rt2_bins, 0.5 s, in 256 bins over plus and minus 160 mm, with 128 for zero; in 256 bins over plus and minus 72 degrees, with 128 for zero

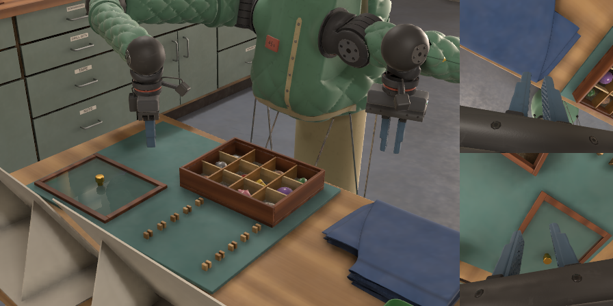R 809 170 141, -1 0 -100, 63 78 -1, 36. L 582 680 231, 0 0 -100, 38 -92 0, 16. Base. Camera 1596 1264 822, -61 -63 -48, -72 69 0

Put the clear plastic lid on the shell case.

0 196 70 128 128 129 129 172 128 128 128 128 128 128 218 128 128 128
